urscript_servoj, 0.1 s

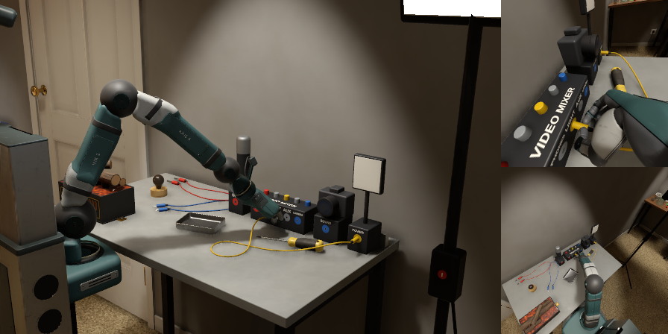R joints 29 17 116 7 78, 578 -248 36, 65 31 -70, 7 -93 -36, 0, tips 16 36 106, 18 57 108, 6 45 63. Torso joints 411. Camera -634 -1294 669, 70 66 -28, 69 -73 1
servoj([0.5079, 0.3016, 2.0266, 0.1228, 1.3574])
rq_move(254)
set_thumb([0.016, 0.036, 0.106])
set_index([0.018, 0.057, 0.108])
set_middle([0.006, 0.045, 0.063])
set_torso([0.411])

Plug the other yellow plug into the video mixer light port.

servoj([0.4971, 0.3251, 1.9960, 0.1266, 1.3600])
rq_move(255)
set_thumb([0.022, 0.063, 0.087])
set_index([0.024, 0.032, 0.088])
set_middle([0.006, 0.044, 0.063])
